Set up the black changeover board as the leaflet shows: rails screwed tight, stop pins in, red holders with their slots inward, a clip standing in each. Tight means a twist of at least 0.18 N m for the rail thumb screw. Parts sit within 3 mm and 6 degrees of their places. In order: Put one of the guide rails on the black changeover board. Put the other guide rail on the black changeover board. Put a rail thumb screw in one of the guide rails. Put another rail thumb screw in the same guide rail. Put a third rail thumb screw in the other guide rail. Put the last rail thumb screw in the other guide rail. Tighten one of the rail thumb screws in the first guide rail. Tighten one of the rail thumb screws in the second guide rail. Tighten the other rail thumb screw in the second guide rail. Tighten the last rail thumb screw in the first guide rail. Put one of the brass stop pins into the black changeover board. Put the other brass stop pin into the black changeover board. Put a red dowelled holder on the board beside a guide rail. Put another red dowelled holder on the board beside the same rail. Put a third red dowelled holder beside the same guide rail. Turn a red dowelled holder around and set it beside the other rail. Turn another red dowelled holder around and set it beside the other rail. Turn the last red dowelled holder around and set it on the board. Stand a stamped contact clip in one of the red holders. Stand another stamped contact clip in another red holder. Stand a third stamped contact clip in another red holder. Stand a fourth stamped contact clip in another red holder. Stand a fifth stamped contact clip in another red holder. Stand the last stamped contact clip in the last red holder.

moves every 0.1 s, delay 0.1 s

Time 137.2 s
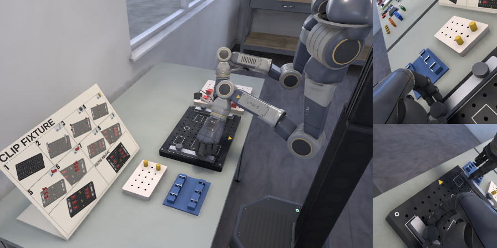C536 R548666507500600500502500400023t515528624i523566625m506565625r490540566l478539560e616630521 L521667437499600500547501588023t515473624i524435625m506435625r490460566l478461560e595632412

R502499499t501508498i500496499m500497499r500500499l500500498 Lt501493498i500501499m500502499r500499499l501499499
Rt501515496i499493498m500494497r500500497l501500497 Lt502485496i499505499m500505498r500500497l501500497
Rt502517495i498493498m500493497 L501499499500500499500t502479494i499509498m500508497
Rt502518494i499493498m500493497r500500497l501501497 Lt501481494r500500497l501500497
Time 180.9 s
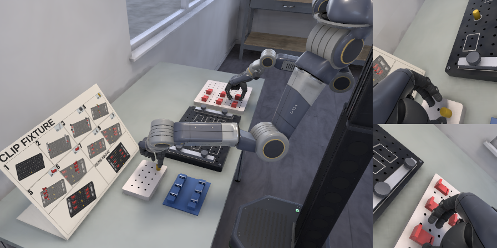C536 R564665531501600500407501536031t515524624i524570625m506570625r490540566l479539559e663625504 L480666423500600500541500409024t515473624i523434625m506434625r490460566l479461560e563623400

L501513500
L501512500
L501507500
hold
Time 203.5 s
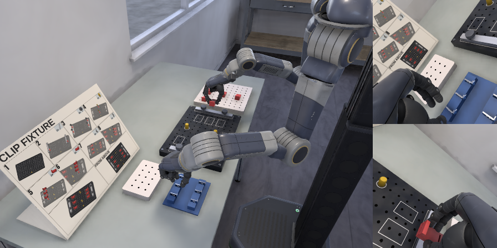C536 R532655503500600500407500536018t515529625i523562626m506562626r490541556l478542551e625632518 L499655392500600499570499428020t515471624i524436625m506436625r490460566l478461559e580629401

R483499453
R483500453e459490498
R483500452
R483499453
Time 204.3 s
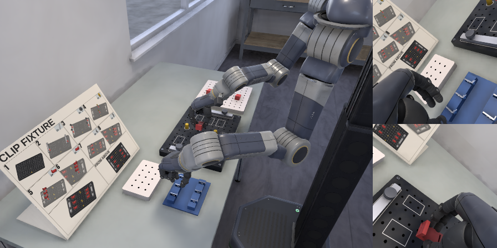C536 R517656463501600500407501536018t515529625i523562626m506562626r490543556l478542551e596622510 L499655392500600499570499428020t515471624i524436625m506436625r490460566l478461559e580629402

R497523490
R500522498
R502516501
R502508501500500500500
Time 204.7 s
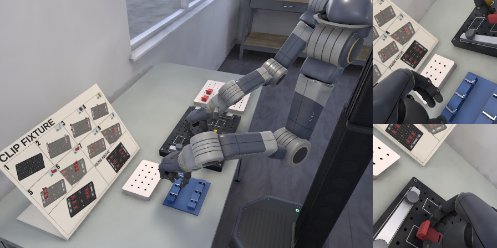C536 R514665456501600500407501536018t515529625i523562626m506562626r490543556l478542551e593620506 L499655392500600499570499428020t515471624i524436625m506436625r490460566l478461559e580629402

hold
hold
hold
hold
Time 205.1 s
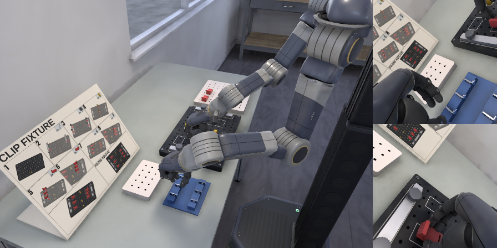C536 R515667456501600500407501536018t515529625i523562626m506562626r490543556l478542551e593620506 L499655392500600499570500428020t515471624i524436625m506436625r490460566l478461559e580629402

hold
R502499502
hold
hold
hold
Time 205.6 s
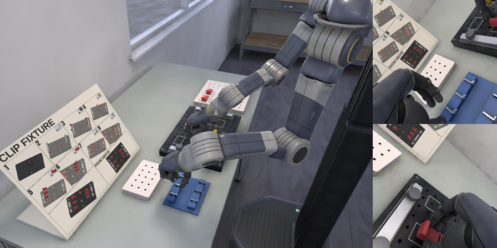C536 R515667457501600500407501536018t515529625i523562626m506562626r490543556l478542551e594620506 L499655392500600499570500428020t515471624i524436625m506436625r490460566l478461559e580629402

hold
R500500500
R500501500
R501502500
R502504501
R502505501
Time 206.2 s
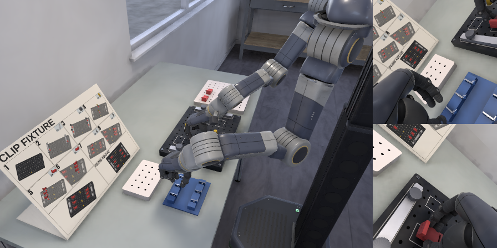C536 R515668456501600500407501536018t515529625i523562626m506562626r490543556l478542551e593620506 L499655392500600499570500428020t515471624i524436625m506436625r490460566l478461559e580629402

R501506501
R501506500
hold
R502501501499500500500
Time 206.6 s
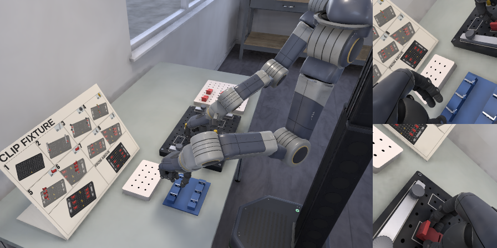C536 R515670456500600500407500536018t515529625i523562626m506562626r490543556l478542551e594620505 L499655392500600499570500428020t515471624i524436625m506436625r490460566l478461559e580629402

hold
hold
Rt501512497i499493498m500494498
Rt500501500i500500501m500499500
Rt500499500i500502500m500502500
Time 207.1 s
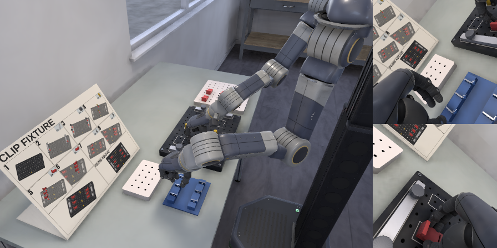C536 R515671456500600499407501536018t515529625i523562626m506562626r490543556l478542551e594621506 L499655392500600499570500428020t515471624i524436625m506436625r490460566l478461559e580629402

Rt500498500i500503500m500503500
Rt500497499i500505499m500504499
Rt500496500i500508500m500506500r500499502l500499501
Rt500496500i500507500m500506500r500497503l500498505
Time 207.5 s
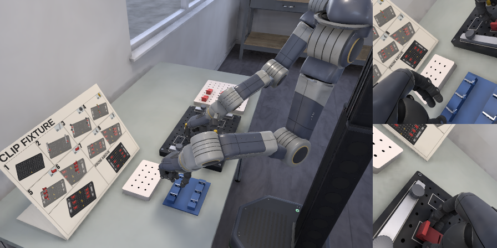C536 R515671456500600499407501536024t515526625i523565625m506565625r490543556l478542551e594621506 L499655392500600499570500428020t515471624i524436625m506436625r490460566l478461559e580629402

Rt500497500i500506500r500498506l500499504
Rm500503500r500499504l501498504
Rt500499499i501502500l501499504
R501497500m500501500r500500502l501499504
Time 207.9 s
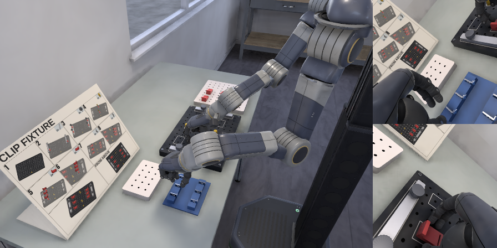C536 R515671456501600499407501536032t515523625i523570625m506570625r490540561l478540555e594621506 L499655392500600499570500428020t515471624i524436625m506436625r490460566l478461559e580629402

R501490500t501503500r500500504
R501480503t501510499i499496499m500496499r500500503l500501501
R502471507t502518496i499492498m500492497r500501499l500501498
R504472519t500498500i500499500m500500501r500500501l500500501
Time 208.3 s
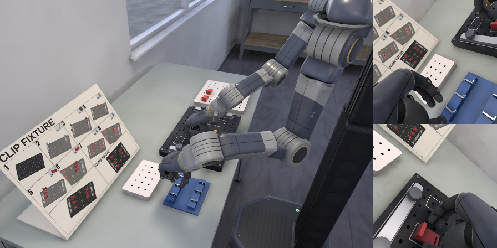C536 R515666457501600499407501536029t515526624i524570625m506570625r490540565l479539559e594621506 L499656392500600499570499428020t515471624i524436625m506436625r490460566l478461559e580629402

R506482535m500503501r500500502
R509492547r500500502
R509497551r500500501
R509499551i500501500
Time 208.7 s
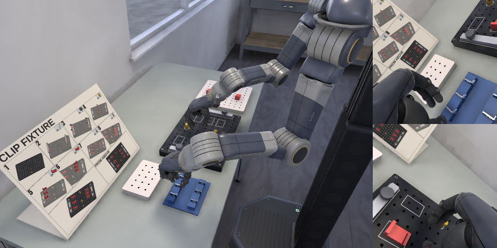C536 R517658470501600499407501536029t515525624i524569625m506570625r490540566l479539560e600624513 L499655392500600500570500428020t515471624i524436625m506436625r490460566l478461559e580629402

R509499551501500500500
R509500550
R509500550
R509500551
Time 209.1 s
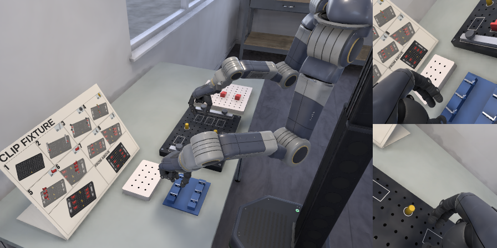C536 R521658496501600499407501536031t515524624i524570625m506570625r490540566l479539560e615630520 L499655392500600500570500428020t515471624i524436625m506436625r490460566l478461559e580629402

R509500551
R510500551
R509499551
R509499550
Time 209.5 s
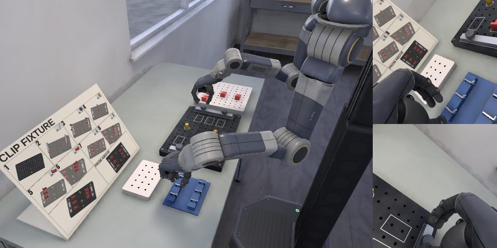C536 R524658518501600499407501536031t515524624i524570625m506570625r490540566l479539560e623631520 L499655392500600499570500428020t515471624i524436625m506436625r490460566l478461559e580629402

R509500550
R508503547
R508510542
R506514529
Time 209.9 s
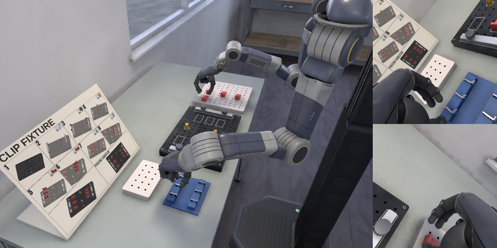C536 R528659540501600499407501535031t515524624i524570625m506570625r490540566l479539560e626632520 L499655392500600499570500428020t515471624i524436625m506436625r490460566l478461559e580629401

R504515513
R502511503
hold
hold
